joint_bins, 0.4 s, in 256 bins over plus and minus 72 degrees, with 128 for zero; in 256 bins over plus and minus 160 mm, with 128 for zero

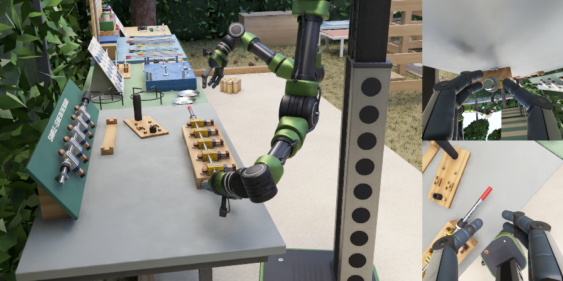R joints 25 -9 129 45 -92 100, 463 -299 985, 37 -8 -93, -48 -87 -12, 33, tips 0 -26 145, 12 24 147, -12 25 146. L joints 72 11 72 71 -105 134, 331 468 873, 20 -81 -55, 97 9 23, 33, tips 0 26 145, 12 -24 146, -12 -25 147. Torso joints 680. Base. Camera 174 1783 1514, 13 -93 -35, -99 -13 -3

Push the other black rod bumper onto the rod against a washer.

128 128 128 128 128 128 68 128 128 128 128 128 128 128 128 128 126 126 147 137 122 138 68 128 128 128 128 128 128 128 128 128 128 128 128 128
